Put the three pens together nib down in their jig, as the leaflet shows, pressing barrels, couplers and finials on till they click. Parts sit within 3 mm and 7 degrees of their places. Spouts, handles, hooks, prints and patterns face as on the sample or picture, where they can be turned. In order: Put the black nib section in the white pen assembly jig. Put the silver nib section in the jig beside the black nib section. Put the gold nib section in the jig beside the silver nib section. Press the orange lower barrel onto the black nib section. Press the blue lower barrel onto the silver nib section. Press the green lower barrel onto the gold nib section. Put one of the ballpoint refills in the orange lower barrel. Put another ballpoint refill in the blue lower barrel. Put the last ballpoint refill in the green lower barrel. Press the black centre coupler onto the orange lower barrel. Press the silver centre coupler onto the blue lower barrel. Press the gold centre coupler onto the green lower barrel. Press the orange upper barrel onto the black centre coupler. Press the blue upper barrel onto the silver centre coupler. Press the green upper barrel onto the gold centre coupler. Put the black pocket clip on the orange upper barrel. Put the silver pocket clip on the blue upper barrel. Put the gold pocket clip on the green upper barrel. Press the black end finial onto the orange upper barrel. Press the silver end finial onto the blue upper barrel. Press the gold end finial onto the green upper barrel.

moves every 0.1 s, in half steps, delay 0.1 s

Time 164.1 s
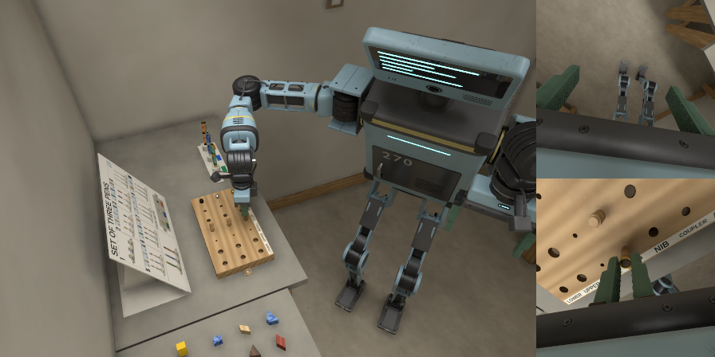C543 R478733456500600500501500600015e482668531 L599651359500600500415500553110e668631364

R500472500
R500458500
R499450504
R491446522
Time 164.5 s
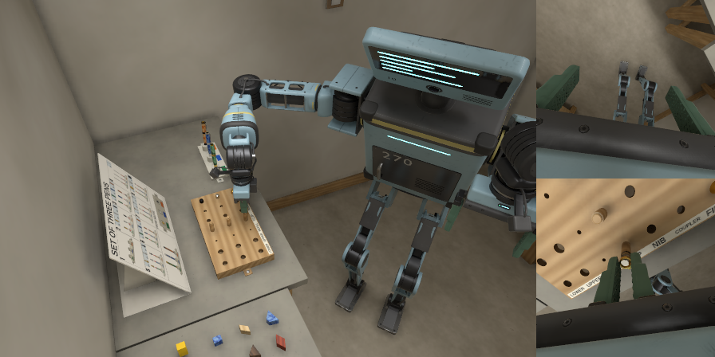C543 R478728456500600500501500600015e482667532 L599651359500600500415500553110e668631364

R479448544
R468456565
R461464580
R459470588
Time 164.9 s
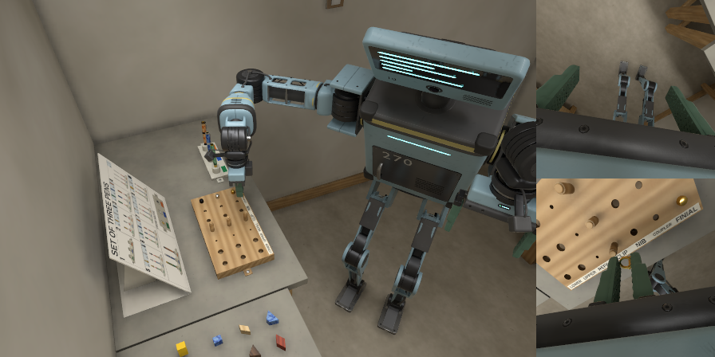C543 R474717465500600500501500600015e485665540 L599651359500600500415500553110e668631364

R459476588
R459480588
R459482588
R458480590e536500550
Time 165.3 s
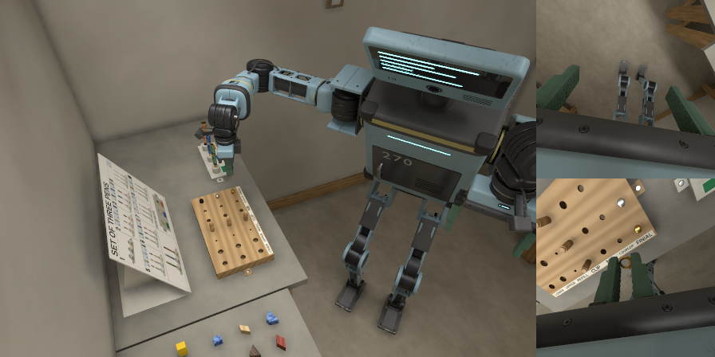C543 R465711484500600500501500600015e493663555 L599651359500600500415500553110e668631364

R458482590e536506545
R457482587
R459482588
R460482586
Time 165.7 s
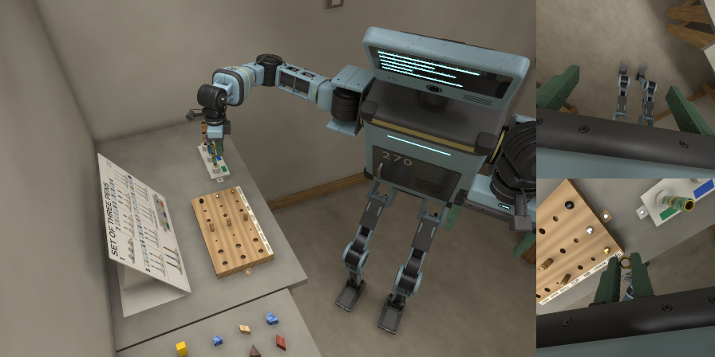C543 R456707504500600499501501600015e501663564 L599651359500600500415500553110e668631364

R461482580
R471488562e513504513
R481492540
R490496518
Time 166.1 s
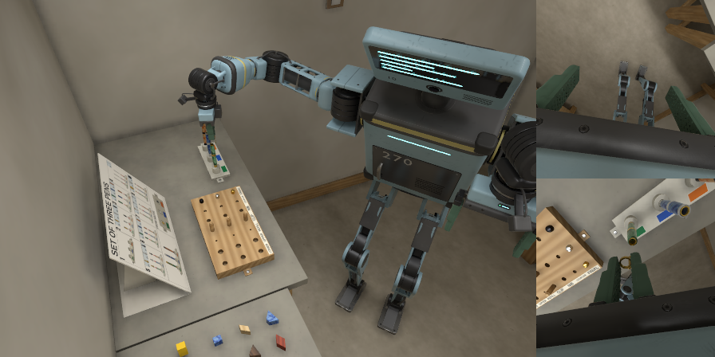C543 R448703521500600500501500600015e506663569 L599651359500600500415500553110e668631364

hold
hold
hold
R499508497
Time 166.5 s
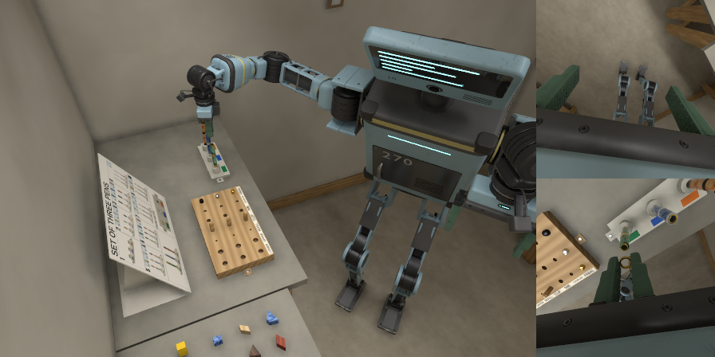C543 R447703523500600500501500600015e506663569 L599651359500600500415500553110e668631364

R496514494
R497514497
R498514499
R500524500
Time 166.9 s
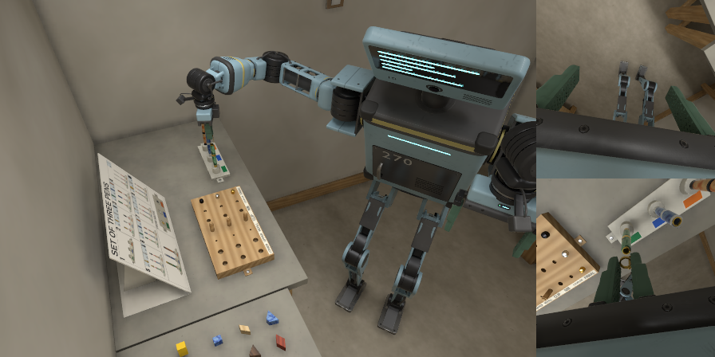C543 R447705523500600500501500600015e506663569 L599651359500600500415500553110e668631364

R502534501
R502532501
R500522500
R500512500
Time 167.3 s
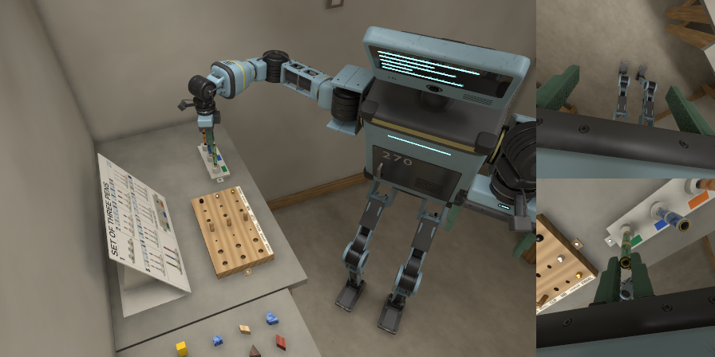C543 R447712523500600500501500600015e506663570 L599651359500600500415500553110e668631364

hold
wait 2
R503498499
R507498498
R507500498
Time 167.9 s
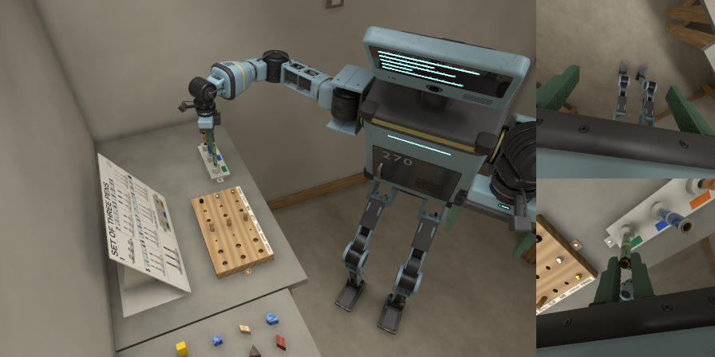C543 R447713523500600500501500600015e506663570 L599651359500600500415500553110e668631364

R503500497
R501500498
hold
hold
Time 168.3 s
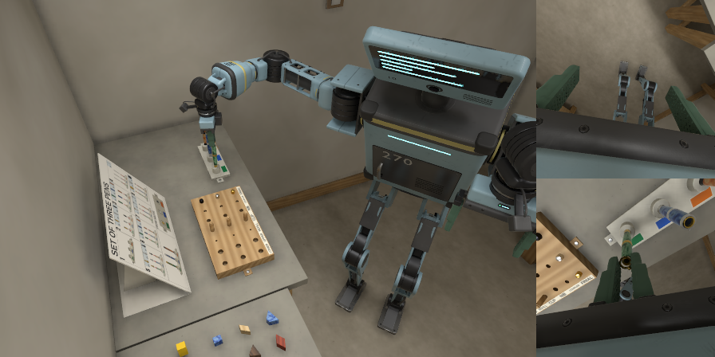C543 R448713522500600500501500600015e507663570 L599651359500600500415500553110e668631364

R502502501
R504504501
R502504501
R502504501
hold
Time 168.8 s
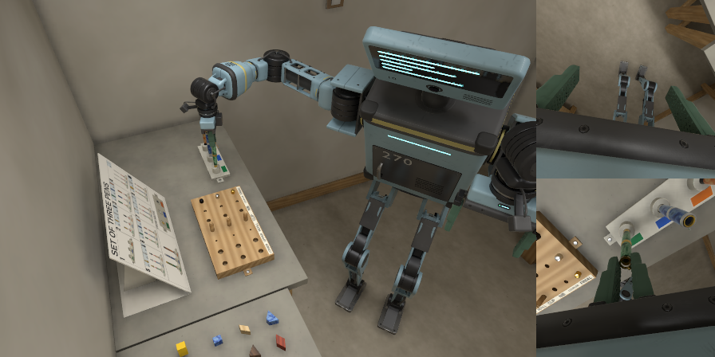C543 R448713522500600500501500600015e507663570 L599651359500600500415500553110e668631364

R502502501
R503504499
hold
R500502500
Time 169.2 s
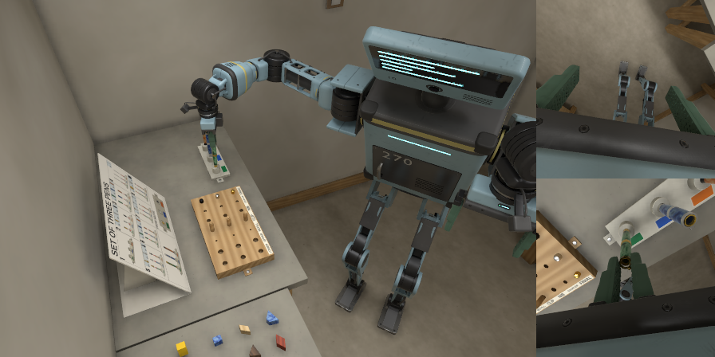C543 R449714522500600500501500600015e507663571 L599651359500600500415500553110e668631364

hold
hold
R500504500
R500506500e500506500
R500506500e500508500
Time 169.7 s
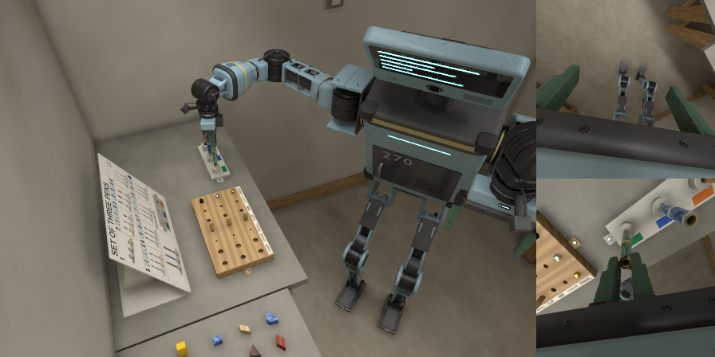C543 R449714522500600500501500600015e507663571 L599651359500600500415500553110e668631364

R500506500
hold
hold
R495502503
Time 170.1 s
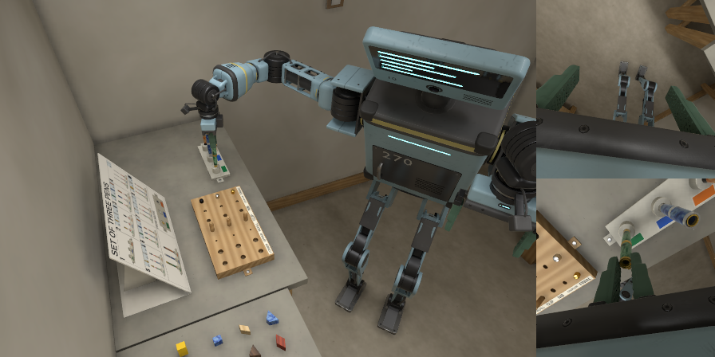C543 R449715522500600500501500600015e507664571 L599651359500600500415500553110e668631364

R492502506
R490502505
R490502505
hold
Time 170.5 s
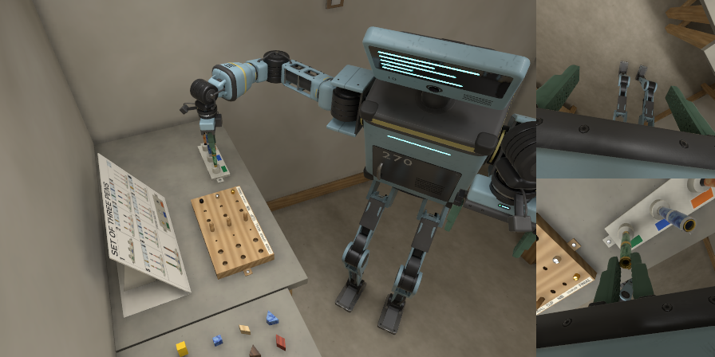C543 R447715523500600500501500600015e507664570 L599651359500600500415500553110e668631364

R500500500
hold
hold
R500500500500500500512
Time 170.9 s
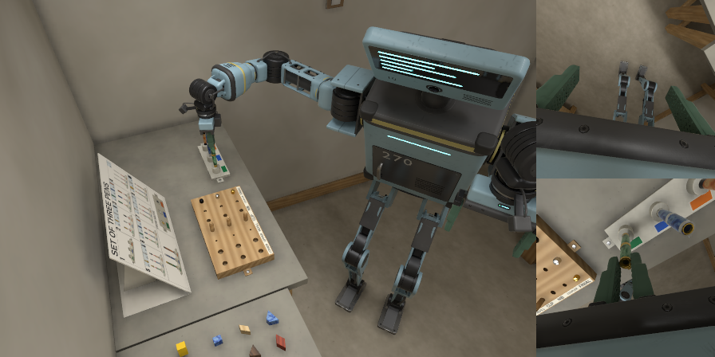C543 R447715523500600500501500600015e507664570 L599651359500600500415500553110e668631364

hold
hold
hold
R500498500
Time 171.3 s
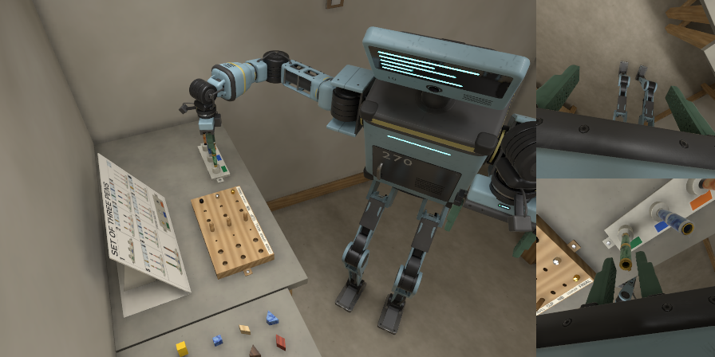C543 R447715523500600500501500600027e507664570 L599651359500600500415500553110e668631364

R500486500
R499474497
R497472482
R493478462
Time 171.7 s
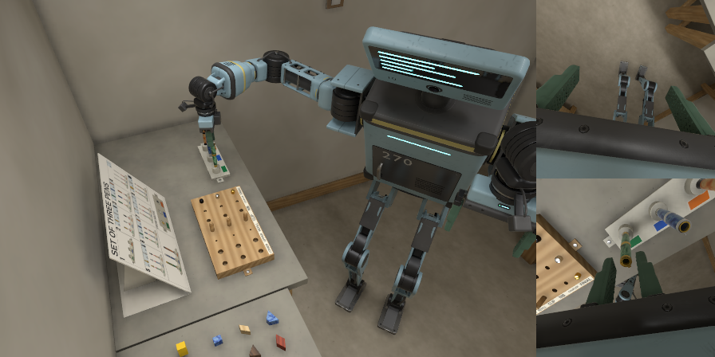C543 R447712523500600500501500600027e507663570 L599651359500600500415500553110e668631364

R487502435
R484530413
R483546404
R484550407
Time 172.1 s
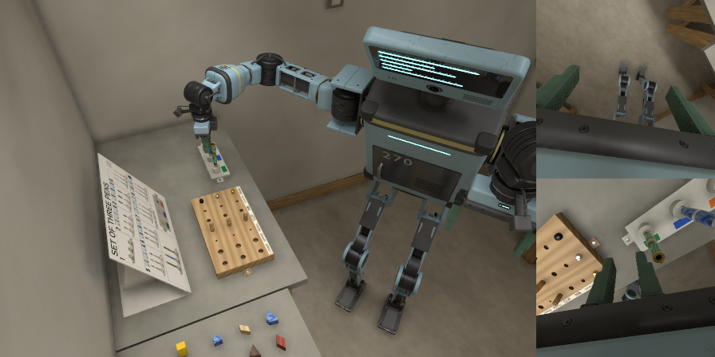C543 R444712510500600500501500600027e499663562 L599651359500600500415500553110e668631364

R483552408
R483554408499500502500
R486560413
R487562424
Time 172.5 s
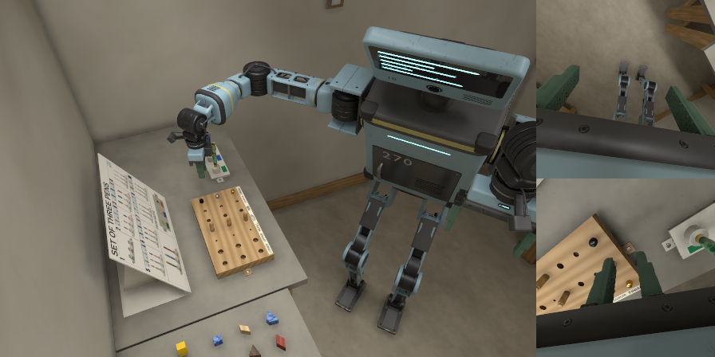C543 R440723489500600500501500600027e489665548 L599651359500600500415500553110e668631364

R491552451
R495540475
R498522493
hold
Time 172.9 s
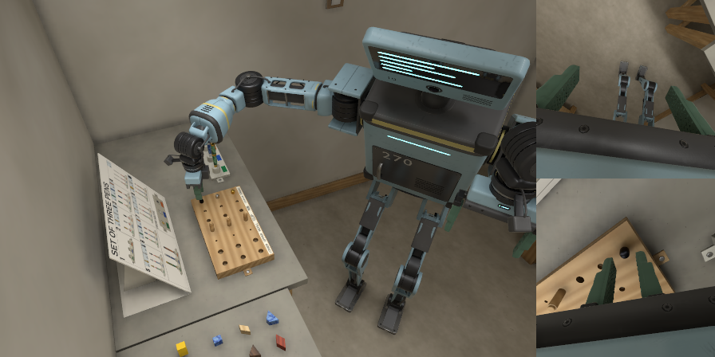C543 R438735478500600500501500600027e484668537 L599651359500600500415500553110e668631364

hold
hold
R500510500
R502522501
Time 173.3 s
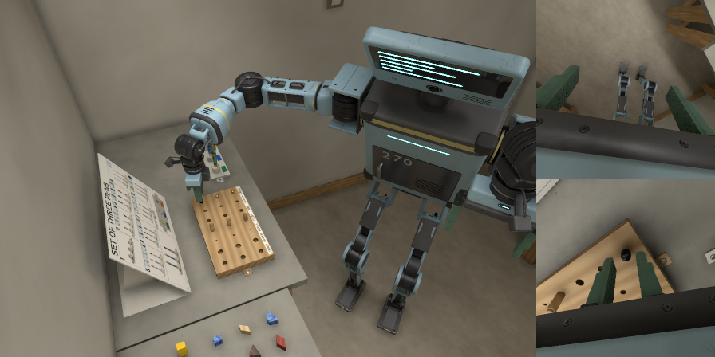C543 R438736478500600500501500600027e484668537 L599651359500600500415500553110e668631364

R502526501
R500520500
R500510500
hold
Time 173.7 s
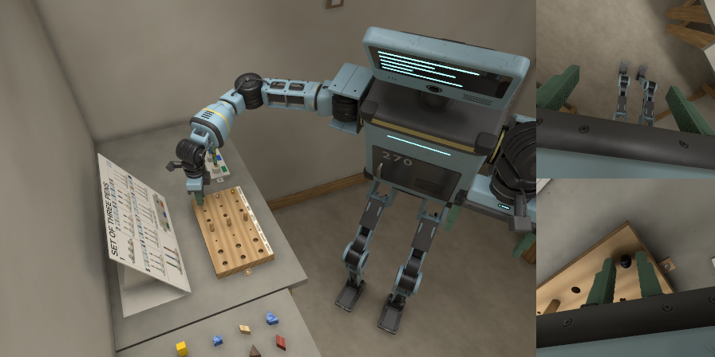C543 R438741478500600500501500600027e484669536 L599651359500600500415500553110e668631364

hold
R500500500500500500473
hold
hold
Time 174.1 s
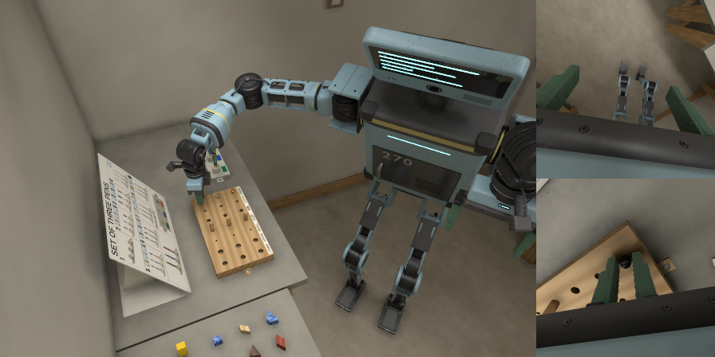C543 R438741478500600500501500600014e484669537 L599651359500600500415500553110e668631364

hold
R500498500
R500486500
R501472504
R500460521
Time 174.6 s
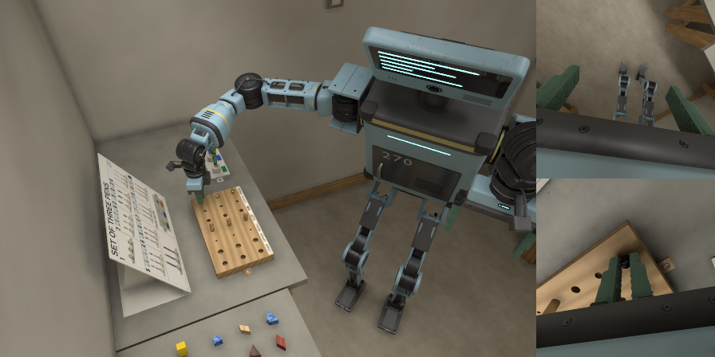C543 R438740478500600500500500600012e484669537 L599651359500600500415500553110e668631364

R497452543
R494450565
R492452582
R494456590
